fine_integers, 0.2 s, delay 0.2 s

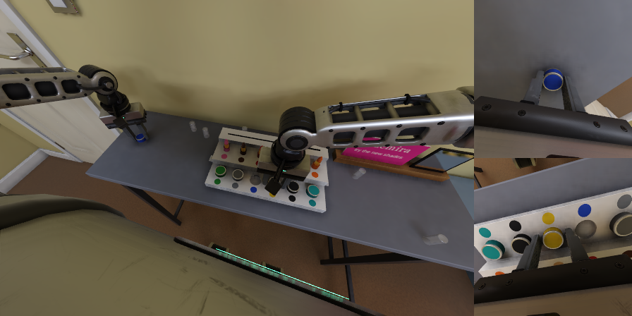R 333 -18 35, 0 -1 -100, -8 100 -1, 42. L 373 476 19, 0 0 -100, -56 83 0, 32. Base. Head 18 55. Camera 108 22 444, 54 18 -82, 31 -95 0
33316,-1789,3475,-1193,31392,-107,4161,37274,47573,1946,-9232,29999,-19,3163,0,0,0,3128,9616

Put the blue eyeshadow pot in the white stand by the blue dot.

33231,-3336,6325,-1196,31392,-96,4161,36967,44654,3740,-8672,30170,-29,2669,1,8,3,3103,9588
